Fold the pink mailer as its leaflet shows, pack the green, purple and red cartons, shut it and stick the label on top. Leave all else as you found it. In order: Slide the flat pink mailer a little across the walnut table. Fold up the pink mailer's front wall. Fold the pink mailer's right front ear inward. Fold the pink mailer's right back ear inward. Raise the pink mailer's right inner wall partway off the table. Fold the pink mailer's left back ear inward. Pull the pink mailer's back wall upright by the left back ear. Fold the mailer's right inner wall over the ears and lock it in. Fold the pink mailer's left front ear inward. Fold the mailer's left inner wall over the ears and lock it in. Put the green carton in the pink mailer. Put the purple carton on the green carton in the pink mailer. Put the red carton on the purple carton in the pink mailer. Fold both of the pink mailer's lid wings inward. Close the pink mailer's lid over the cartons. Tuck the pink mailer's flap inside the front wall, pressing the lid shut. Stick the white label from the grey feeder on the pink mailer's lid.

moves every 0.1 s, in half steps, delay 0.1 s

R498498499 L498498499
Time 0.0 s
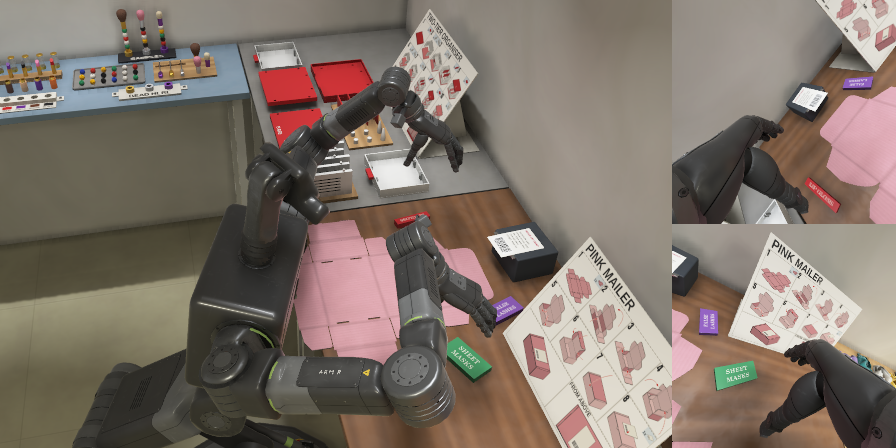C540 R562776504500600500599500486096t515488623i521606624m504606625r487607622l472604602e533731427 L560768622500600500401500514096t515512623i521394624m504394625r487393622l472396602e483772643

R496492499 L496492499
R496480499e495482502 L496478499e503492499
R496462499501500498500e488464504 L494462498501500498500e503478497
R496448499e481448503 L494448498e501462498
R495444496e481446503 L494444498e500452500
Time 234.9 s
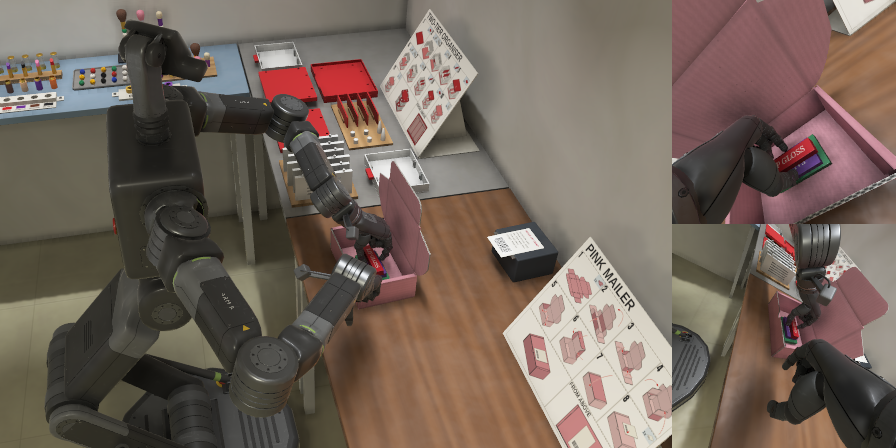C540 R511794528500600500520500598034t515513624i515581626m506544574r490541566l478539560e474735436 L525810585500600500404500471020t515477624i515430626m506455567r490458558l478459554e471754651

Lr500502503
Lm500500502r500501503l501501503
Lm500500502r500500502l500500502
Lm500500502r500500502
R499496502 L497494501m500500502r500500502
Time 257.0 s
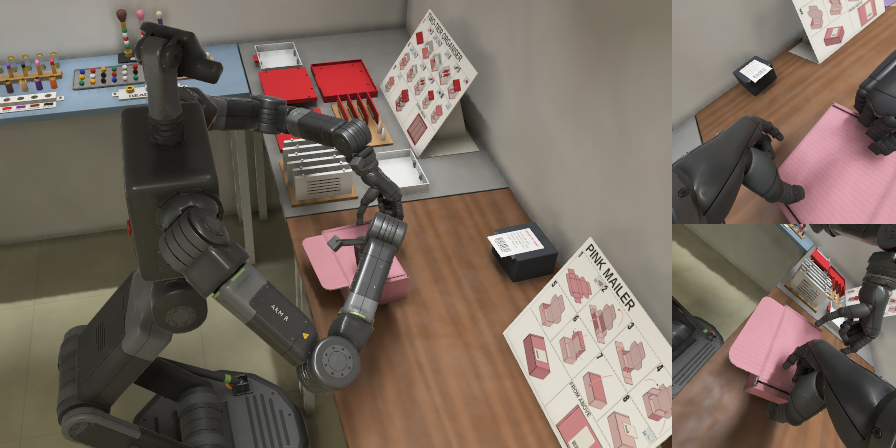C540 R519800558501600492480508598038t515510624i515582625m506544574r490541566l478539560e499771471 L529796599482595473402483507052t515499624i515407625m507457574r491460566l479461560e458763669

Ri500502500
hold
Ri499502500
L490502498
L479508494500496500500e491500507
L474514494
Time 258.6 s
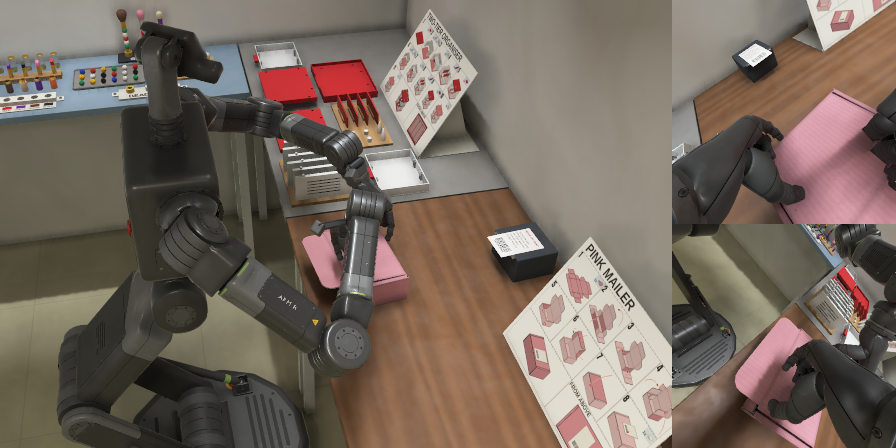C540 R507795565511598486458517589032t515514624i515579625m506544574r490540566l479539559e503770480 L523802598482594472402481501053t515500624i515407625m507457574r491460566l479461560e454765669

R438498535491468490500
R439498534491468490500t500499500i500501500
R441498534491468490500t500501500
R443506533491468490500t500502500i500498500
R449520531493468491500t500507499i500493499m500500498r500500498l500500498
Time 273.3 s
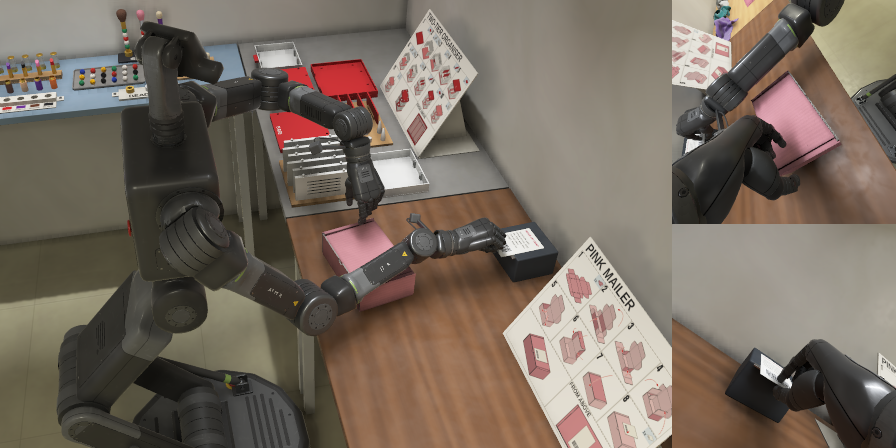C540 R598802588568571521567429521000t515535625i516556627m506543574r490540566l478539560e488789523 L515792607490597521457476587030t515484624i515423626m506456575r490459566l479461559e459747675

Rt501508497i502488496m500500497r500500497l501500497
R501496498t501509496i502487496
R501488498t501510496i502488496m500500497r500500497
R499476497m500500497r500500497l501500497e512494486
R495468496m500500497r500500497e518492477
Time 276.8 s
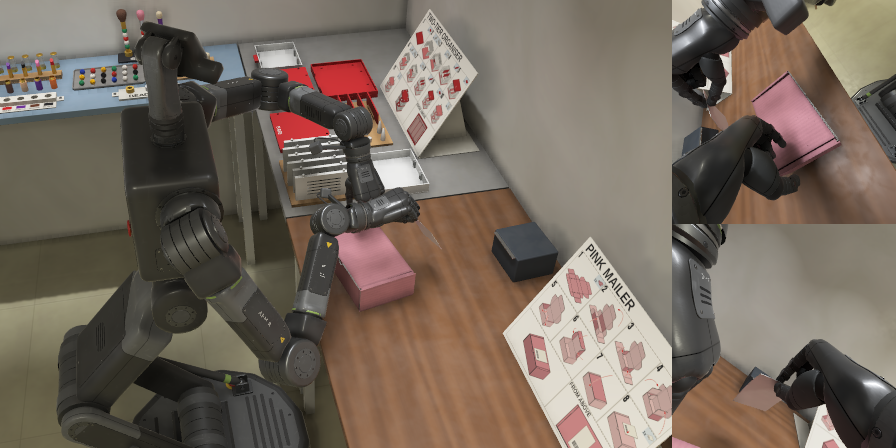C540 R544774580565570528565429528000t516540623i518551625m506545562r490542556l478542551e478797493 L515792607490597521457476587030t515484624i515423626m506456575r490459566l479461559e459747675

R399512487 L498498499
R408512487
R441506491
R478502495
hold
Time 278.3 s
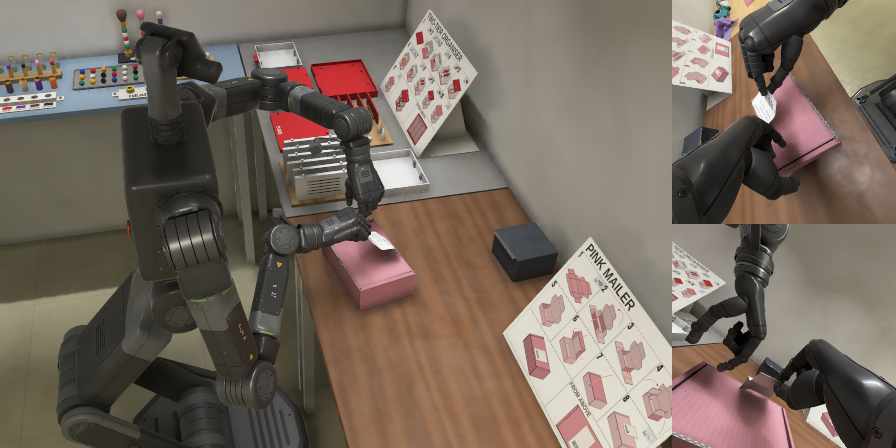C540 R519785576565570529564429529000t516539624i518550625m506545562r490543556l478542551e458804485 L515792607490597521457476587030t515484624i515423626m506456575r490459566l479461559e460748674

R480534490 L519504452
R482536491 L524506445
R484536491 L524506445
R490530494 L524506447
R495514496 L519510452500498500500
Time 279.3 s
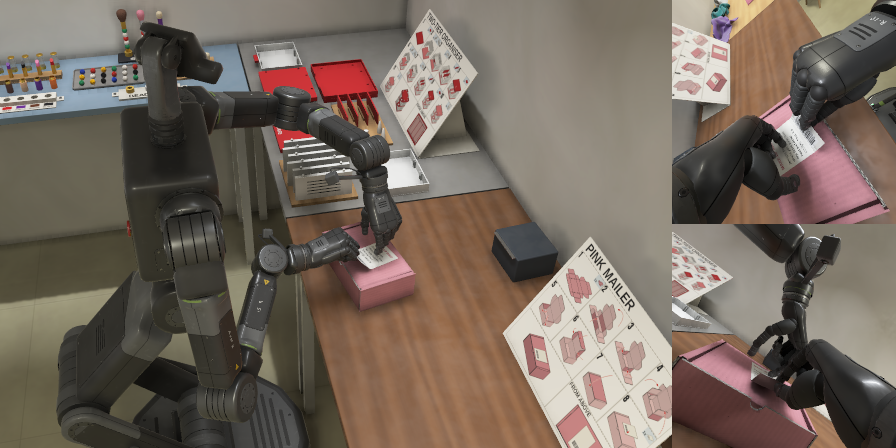C540 R513797573565570529564429529000t516539624i518550625m506545562r490543556l478542551e450803478 L524799586489597522457476587030t515484624i515423626m506456575r490459566l479461559e473752659

hold
Li499496500
hold
Li499494500
L499510504i499494501
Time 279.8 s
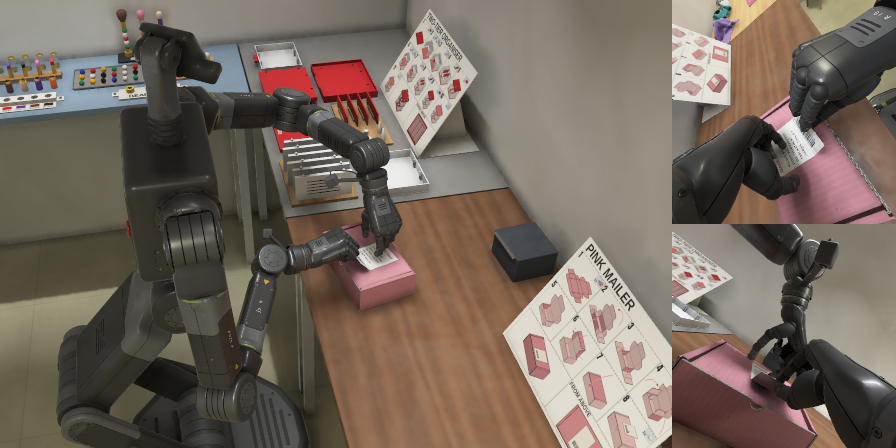C540 R513797574565570529564429529000t516539624i518550625m506545562r490543556l478542551e450803478 L524799586490597520457477587028t515484624i515426625m506456575r490459566l479461559e473753658

Li499493501
Rt500504499i500496499
Rt501500500i501500500 Li499492501
Rt500499500i500501500 Li499491501
Rt500498500i500502500 Li499490501
Rt500498500i499507501
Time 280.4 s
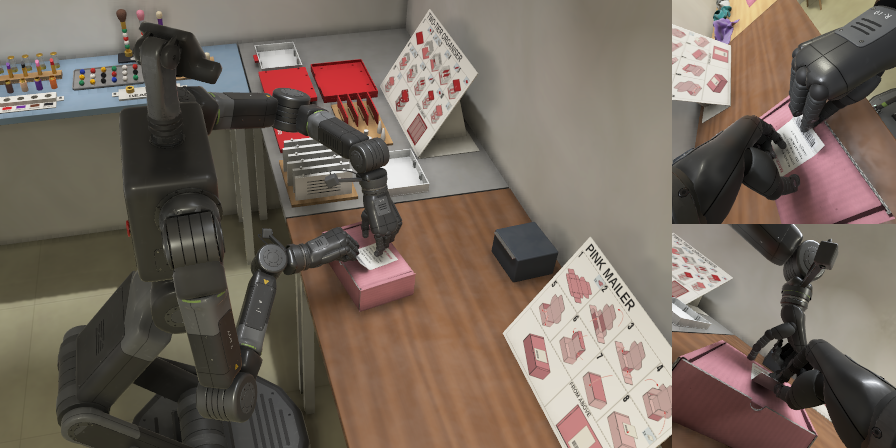C540 R513797574565570529564429529000t515537624i518550625m506545562r490543556l478542551e450803478 L524799586490597520457477587028t515484624i515425625m506456575r490459566l479461559e473753658

Rt501498499i500506500 L499510504i499489501
Rt501494500i499513500m500499504r500498503l501498502
Rt501493500i498510500m500498507r500497504l500499503 Li499489501
Rt501493500m500499508r500498507l501498506 Li499488501
Rl500500504
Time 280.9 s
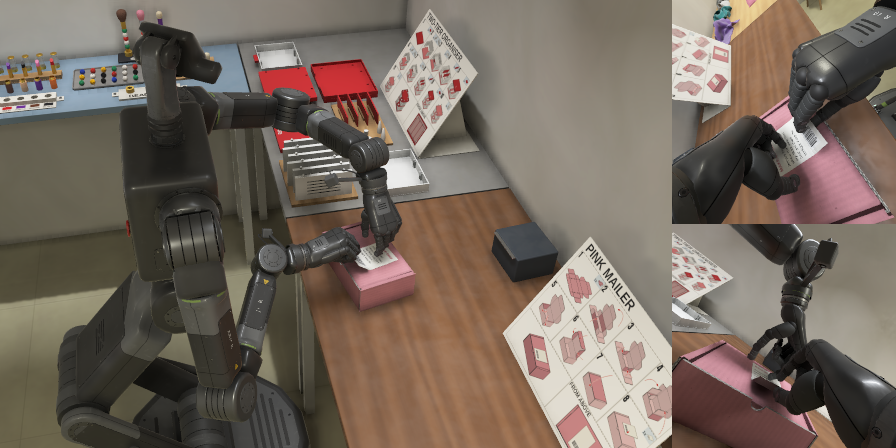C540 R513797574565570529564429529006t515531624i517559625m506544566r490541559l478540553e450803478 L524799586490597520457477587029t515484624i515425625m506456575r490459566l479461559e473753659

R495498496t501496500i499502500m500501504r500500504l500500502 Li499487501
R484496491m500500502r500500502l500500502
R473494487t501496500i500502500m500500502r500500502
R467494487i500502500m500500502r500500502 Li498487500
R465494486i500503500l500500501
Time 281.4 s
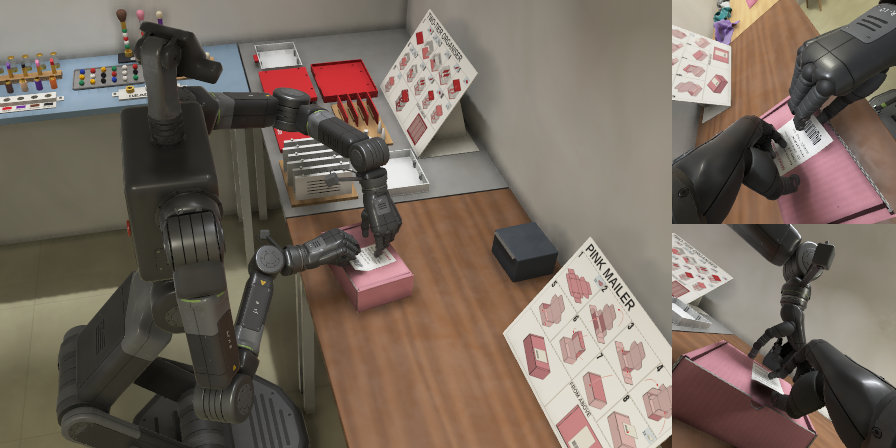C540 R511797572565570529564429529013t515525624i515564626m506544572r490540565l478540558e448803477 L524799586490598520457478588030t515484624i516423626m506456575r490459566l479461559e473753659

R471496486t499502500
R480500490t499504500e489494485
R491500494l501499501e499496491 Li498489499
Re501498496
hold
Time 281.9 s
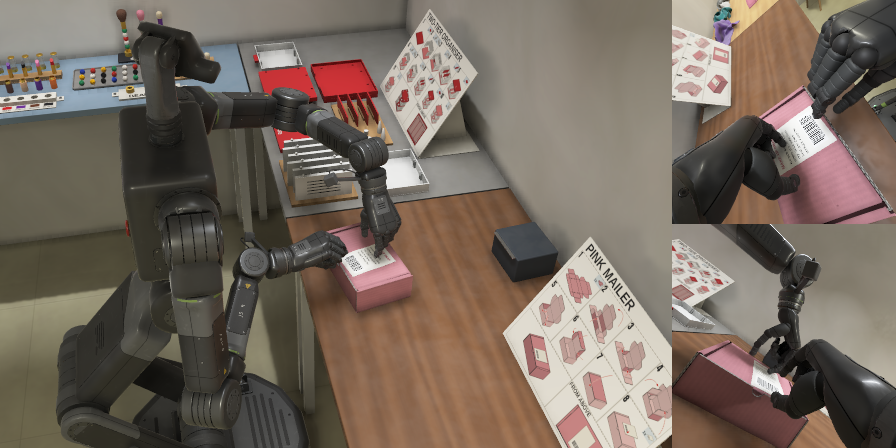C540 R504796570565570529564429529014t515526624i515566626m506544574r490540566l478540559e443802473 L524799586490597520457478587030t515484624i515422626m506456575r490459566l479461559e473753659

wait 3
R506502502 Li498490500
R507504503
hold
hold
R507498494 L505510504i497491501
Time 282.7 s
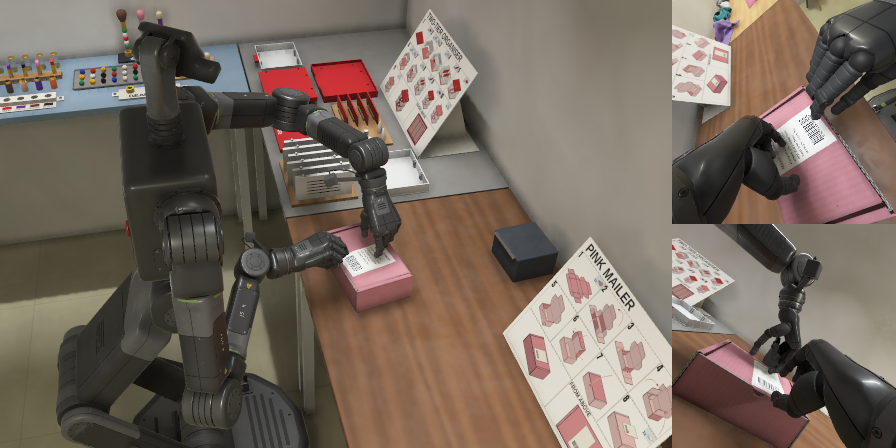C540 R504797570565570529564429529013t515527624i515566626m506544574r490540566l479539560e444802474 L524799586490597520457478587030t515484624i515422625m506456575r490459566l479461559e473753659

R527488470499504504500t500498500i500503500 L512500507504500501500
R549476442497508507500 L522490509504502501500
R563472430496508509500t500495500i499505500 L524498510
R565472429496510509500t500498500i499502500e549470453 L521508506502502501500i501501500
R563472430496510509500t500494500i499505500e552466452 L509510504i502507499
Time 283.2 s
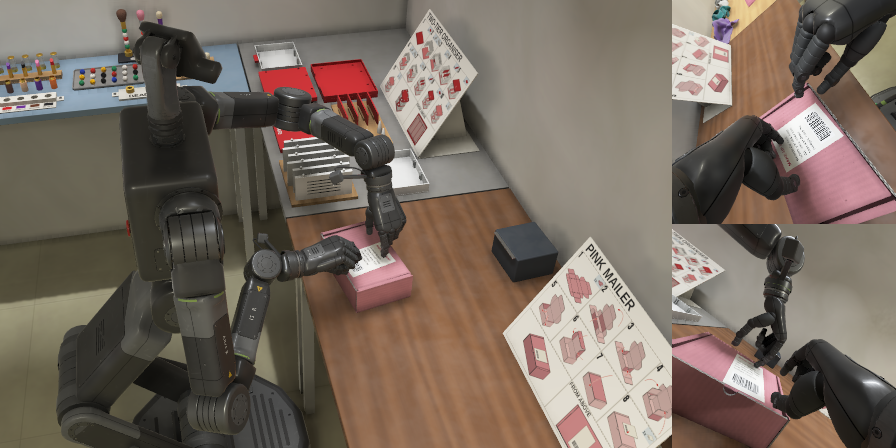C540 R513793560563574525568432527017t515525624i515569626m506544574r490540566l479539560e448799467 L527798587490597521458476588034t515484624i512413626m506456575r490459566l479461559e474752658

R565474429496510509500t500499500i500501500e548460450 L502510505i501506499
R566476432496510509500t500493500i500506499e543458453 L496502505i501507499
R568476433496510509500t500499500i500501499e540454454 L488490502i501507500
R566478434496510509500t500494500i500506500e538450455 L469488492e496490509
R560478438497510507500t500495500i500506500e532452459 L450492480i500501500e493494512
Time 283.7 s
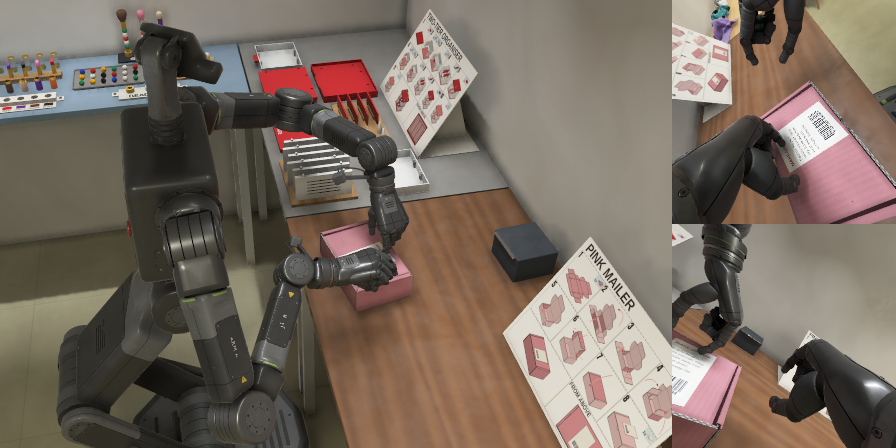C540 R530787541558579518576439523026t515519624i515575625m506544574r490540566l479539560e461788455 L527798587489597522459476588030t515484624i515422625m506456575r490459566l479461559e474752657

R538484459 L446502478i500499500
R512492486499502502500 L455508482
L473512491i500499500
L490512498
L497504501
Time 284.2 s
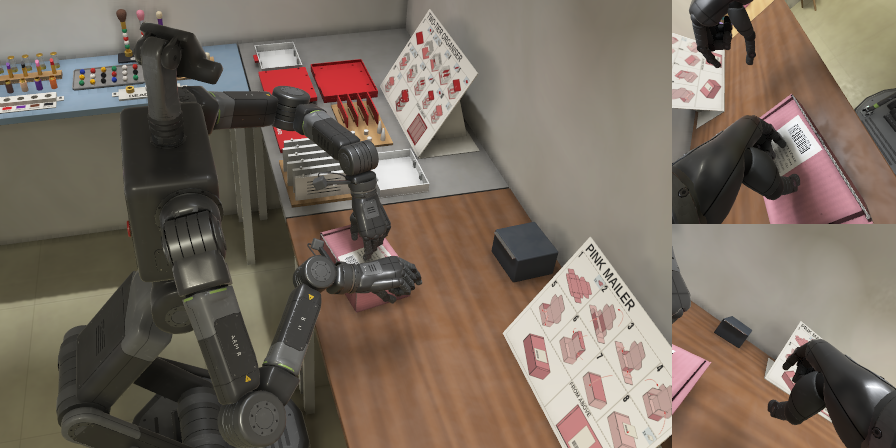C540 R538784532556582515579443521034t515514624i515581625m506544574r490540566l479539560e465781449 L517799583490597522458476588029t515484624i515423625m506456575r490459566l479461559e473752659

L496494500
L481490494
L464490488
L462500487
L471510491
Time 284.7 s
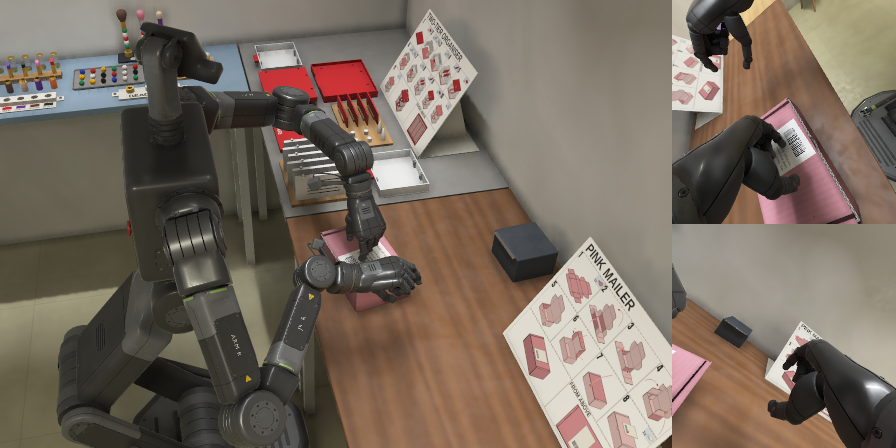C540 R538784533556582514579443521034t515514624i515581625m506544574r490540566l479539560e465781449 L513798581490597522459476588029t515484624i515423625m506456575r490459566l479461559e472752660

L485514494
L494508498
L497496501
L497488503i500498501
L499486502
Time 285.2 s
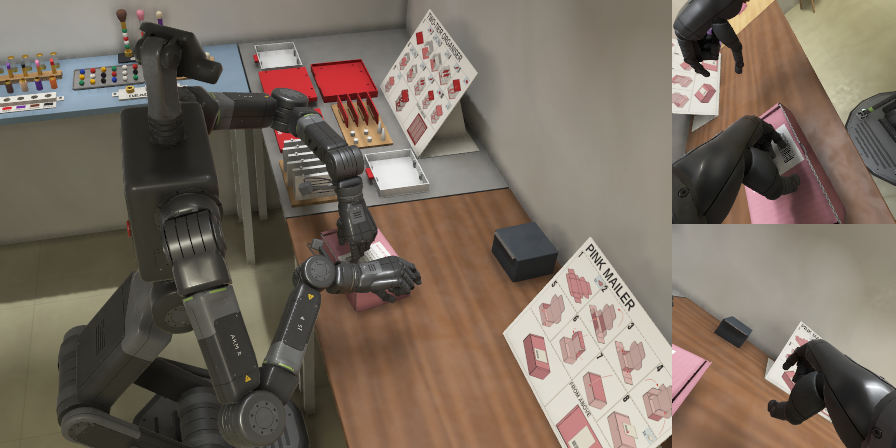C540 R538784533556582514579443521034t515514624i515581625m506544574r490540566l479539560e465781449 L509800579490597522458476588029t515484624i515424625m506456575r490459566l479461559e471754660

hold
hold
hold
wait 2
R497498503 L500498504
R495498502
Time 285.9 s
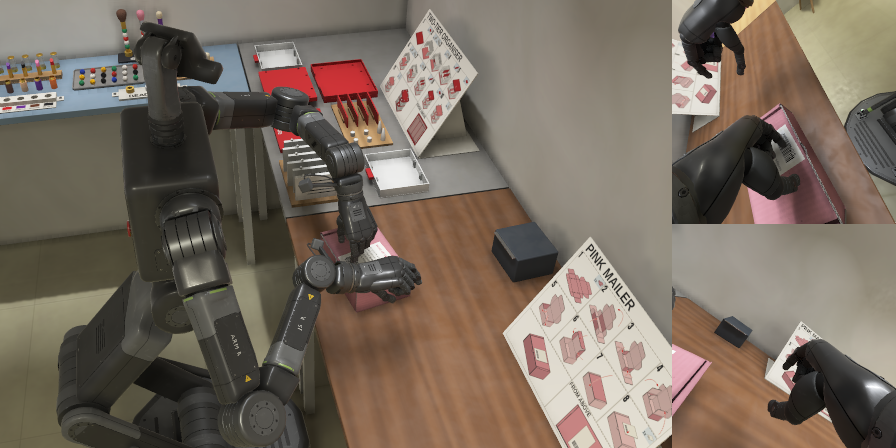C540 R538784533556582514579443521034t515514624i515581625m506544574r490540566l479539560e465781449 L509798579490597522459476588030t515484624i515422626m506456575r490459566l479461559e472753660

hold
hold
hold
L483472517t500501500
L469446535t500502500i500499499
L461432544
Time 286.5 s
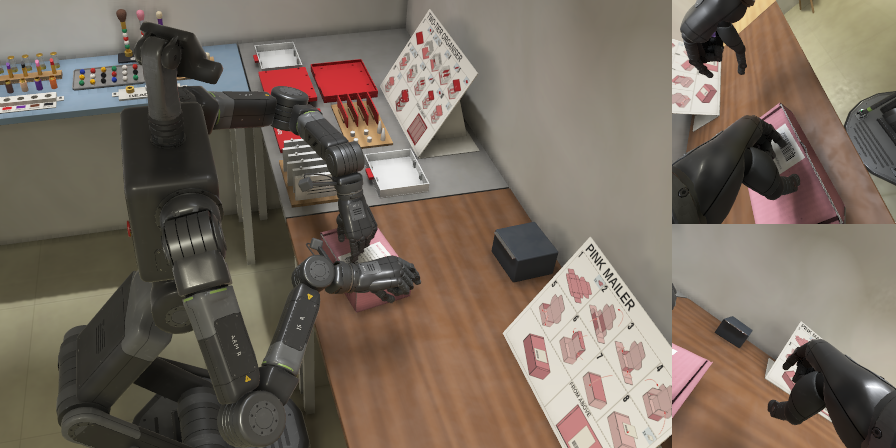C540 R538784533556582514579443521034t515514624i515581625m506544574r490540566l479539560e465782449 L509796581489597522459476588030t515484624i515422626m506456575r490459566l479461559e471752661

L461434544i500498500
L461432544
R500498500 L461432543t500501500
L461434543
L465440540e469460535
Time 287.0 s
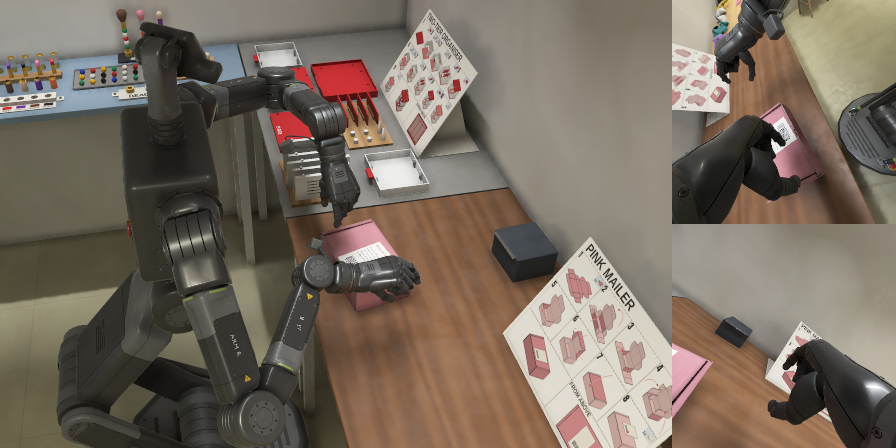C540 R538784533556582514579443521034t515514624i515581625m506544574r490540566l479539560e465781449 L499779592490597522458476588033t515486624i515420626m506456575r490459566l479461559e464743672

L477462525e480472522
L492484510
hold
hold
hold
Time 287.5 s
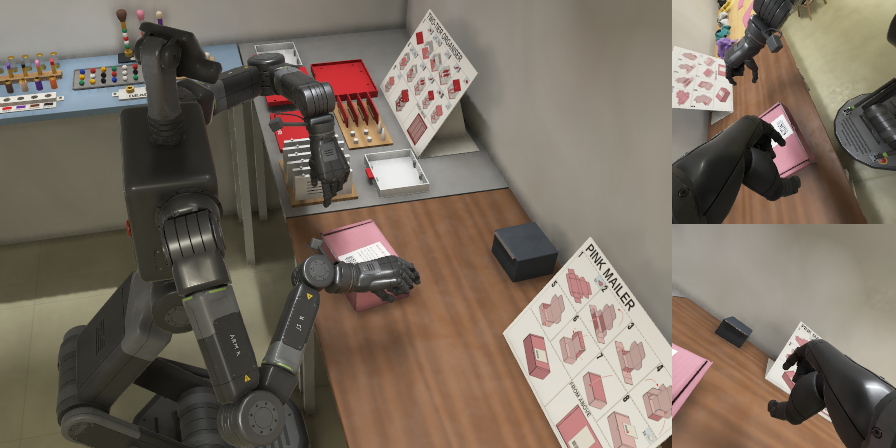C540 R538784533556582514579442521034t515514624i515581625m506544574r490540566l479539560e465781449 L494771598490597522458476588033t515486624i515420626m506456575r490459566l479461559e459738677

hold
hold
hold
hold
hold
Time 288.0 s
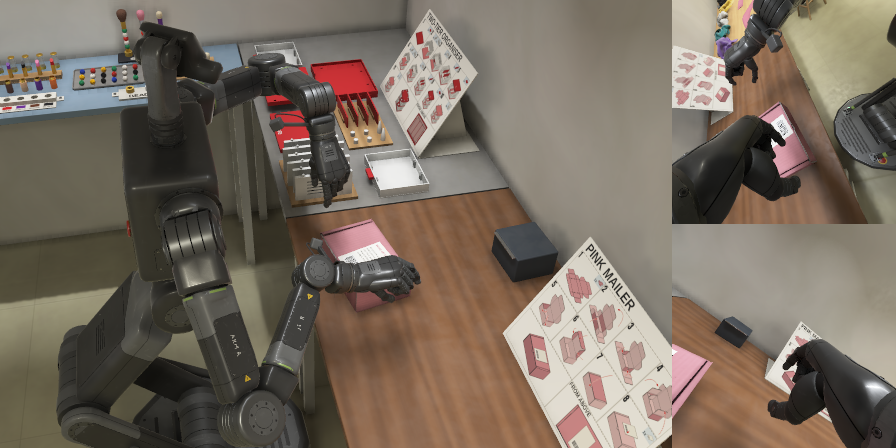C540 R538784533556582514579442521034t515514624i515581625m506544574r490540566l479539560e465781449 L494771598490597522458476588033t515486624i515420626m506456575r490459566l479461559e459738677

hold
hold
hold
hold
hold
